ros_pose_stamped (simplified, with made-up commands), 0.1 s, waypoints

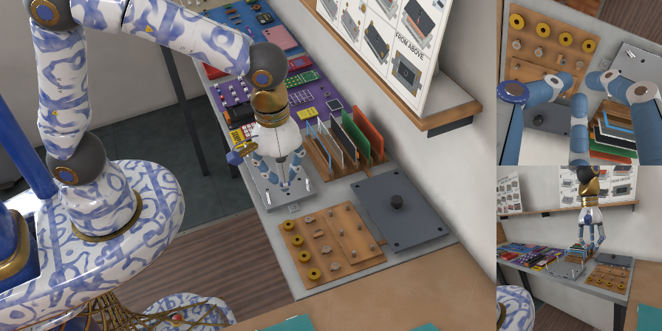R 405 -203 1026, -1 0 -100, 28 96 0, 15, tips 0 -16 147, 14 8 147, -14 8 147. Base. Camera 189 -841 1695, 18 72 -68, 91 -38 -17
pose: {position: {x: 0.4051, y: -0.2026, z: 1.0259}, orientation: {x: -0.140, y: -0.990, z: -0.001, w: 0.004}}
gripper: {position: 0.0152}
thumb: {thumb_x: 0.0000, thumb_y: -0.0157, thumb_z: 0.1465}
index: {index_x: 0.0135, index_y: 0.0078, index_z: 0.1467}
middle: {middle_x: -0.0135, middle_y: 0.0078, middle_z: 0.1467}
base: {forward: 0.0000, left: 0.0000, turn_left: 0.000}

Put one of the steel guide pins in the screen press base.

pose: {position: {x: 0.4160, y: -0.2026, z: 1.0177}, orientation: {x: -0.139, y: -0.990, z: -0.001, w: 0.002}}
gripper: {position: 0.0158}
thumb: {thumb_x: 0.0000, thumb_y: -0.0158, thumb_z: 0.1465}
index: {index_x: 0.0132, index_y: 0.0076, index_z: 0.1465}
middle: {middle_x: -0.0132, middle_y: 0.0076, middle_z: 0.1465}
base: {forward: -0.0005, left: -0.0002, turn_left: 0.000}
